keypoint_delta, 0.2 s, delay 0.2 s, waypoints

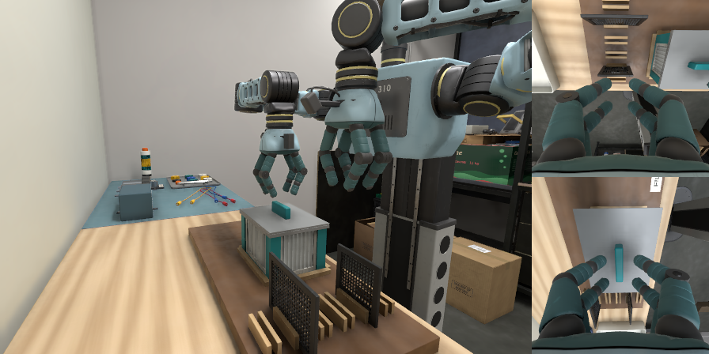R 32 128 600, 2 100 -1, 91 -1 41, 35, tips 19 -26 131, 19 25 131, -19 25 131, -19 -25 131. L 133 73 421, 0 100 0, -41 0 91, 22, tips 19 19 131, 19 -19 131, -19 -19 131, -19 19 131. Base. Camera 1174, 0 17 99, 100 0 0

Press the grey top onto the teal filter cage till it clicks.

R496439555505501505497500501t500501500i500499500m500500500r500501500 L500499502503501494499500502t500500500i500500500m500500500r500500500 B500500500
